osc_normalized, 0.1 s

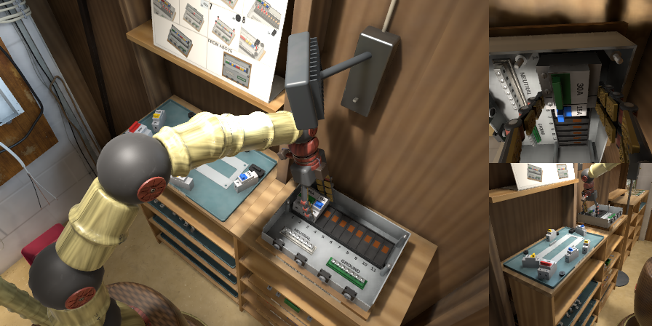R 597 -272 70, -2 -35 -94, 100 -8 1, 75. Base. Camera 65 -386 919, 51 35 -79, 55 -84 -1

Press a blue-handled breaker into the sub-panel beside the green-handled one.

[-0.002, 0.002, -0.006, 0.000, 0.000, 0.000, 0.01, 0.000, 0.000, 0.000]
